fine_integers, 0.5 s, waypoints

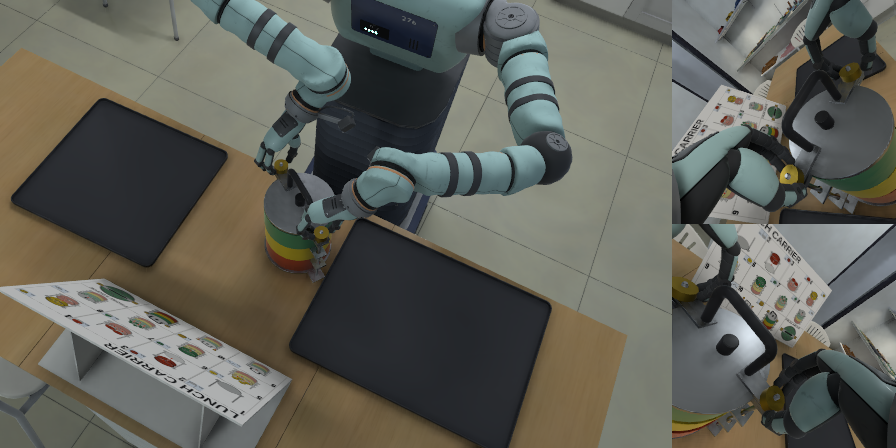R 524 -72 183, 0 0 -100, 84 -54 0, 27, tips 12 19 104, 20 59 105, 6 59 105. L 621 59 185, 0 0 -100, -56 83 0, 24, tips 15 -22 104, 20 -57 105, 5 -59 105. Base. Camera 1118 222 1125, -48 -13 -87, -40 91 8
52358,-7159,18250,-27522,-15145,-31,2676,1218,1946,10436,2025,5859,10521,592,5904,10510,62138,5948,18457,9154,-30035,16,2359,1450,-2172,10447,2014,-5672,10512,500,-5909,10516,0,0,0

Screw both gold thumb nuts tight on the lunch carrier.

52379,-6934,18202,-26691,-16564,-10,2641,1219,1941,10440,2023,5873,10522,588,5896,10513,62283,5997,18475,11761,-29191,-12,2434,1448,-2125,10443,2012,-5754,10510,501,-5865,10516,8,3,4
